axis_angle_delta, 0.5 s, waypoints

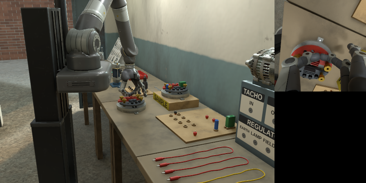R 248 426 860, 0 1 -100, 81 58 1, 0, tips 0 -12 155, 30 95 176, 0 8 157, -30 96 176. Base. Camera 256 -1108 1353, 2 96 -29, 100 -3 -1

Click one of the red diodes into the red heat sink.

position: 0.1 -0.1 0.9; rotation: -0.79 0.48 0.38 0.4; gripper: 0.1; thumb: 0.0 -0.3 0.0; index: 0.0 0.0 -0.1; middle: 0.0 0.3 0.0; ring: 0.0 0.0 0.0
base: 0.0 0.0 0.0
